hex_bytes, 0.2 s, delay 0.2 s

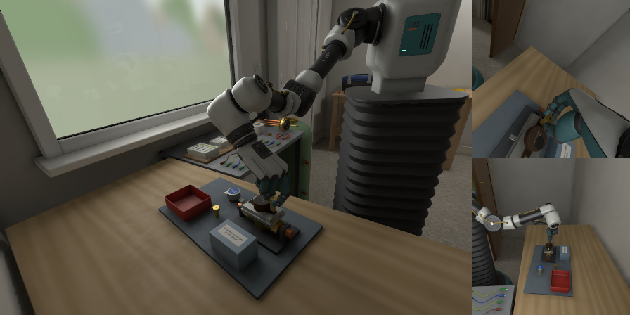R 59 292 422, 0 100 0, 72 0 -69, 10, tips 14 35 124, 24 60 125, 5 59 125, -10 43 56, -22 42 51. Base. Camera 412, -3 40 92, 100 8 0

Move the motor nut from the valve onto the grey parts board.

7AA77B7797FD800934FFF800800800800800800800800800800800800800800800800800800
